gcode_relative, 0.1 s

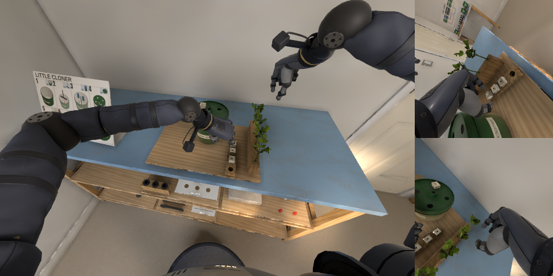R 547 -269 306, 0 0 -100, 100 -1 0, 18, tips 15 23 124, 15 70 125, 6 44 74, -10 40 66, -22 39 60. L 499 -98 123, 35 -12 -93, 27 96 -2, 22, tips 15 -21 124, 15 -73 125, 6 -44 74, -10 -40 66, -22 -39 60. Camera 129 -6 563, 67 -5 -74, -8 -100 0

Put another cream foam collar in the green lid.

T2 G91 G1 X-7.8 Y-11.9 Z-16.4
